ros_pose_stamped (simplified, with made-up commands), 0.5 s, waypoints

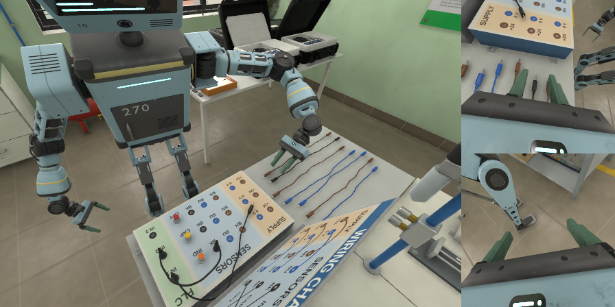R 75 -374 481, 27 63 -73, 90 -44 -5, 110. L 455 385 902, 15 -75 -65, -99 -15 -5, 41. Base. Camera 873 -62 1512, -64 35 -69, 46 89 3
right_pose: {position: {x: 0.0747, y: -0.3737, z: 0.4813}, orientation: {x: -0.794, y: -0.484, z: -0.299, w: 0.214}}
right_gripper: {position: 0.1100}
left_pose: {position: {x: 0.4551, y: 0.3853, z: 0.9021}, orientation: {x: 0.682, y: -0.600, z: 0.332, w: 0.256}}
left_gripper: {position: 0.0405}
base: {forward: 0.0000, left: 0.0000, turn_left: 0.000}

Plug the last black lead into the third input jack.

right_pose: {position: {x: 0.0749, y: -0.3737, z: 0.4813}, orientation: {x: -0.794, y: -0.484, z: -0.299, w: 0.214}}
left_pose: {position: {x: 0.4530, y: 0.3902, z: 0.8662}, orientation: {x: 0.699, y: -0.579, z: 0.320, w: 0.271}}
base: {forward: 0.0000, left: 0.0001, turn_left: 0.000}
